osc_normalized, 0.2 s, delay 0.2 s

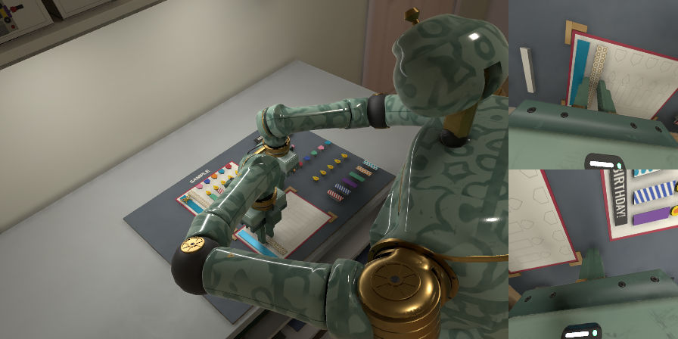R 499 -174 18, 0 0 -100, 97 -26 0, 0. L 440 2 24, 0 0 -100, -26 -97 0, 16. Base. Camera 35 591 893, 43 -60 -67, -85 -51 -8

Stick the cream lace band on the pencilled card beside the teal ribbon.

[0.000, 0.000, 0.000, 0.000, 0.000, 0.000, 1.00, 0.002, 0.004, -0.012, 0.000, 0.000, 0.000, 1.00, 0.000, 0.000, 0.000]
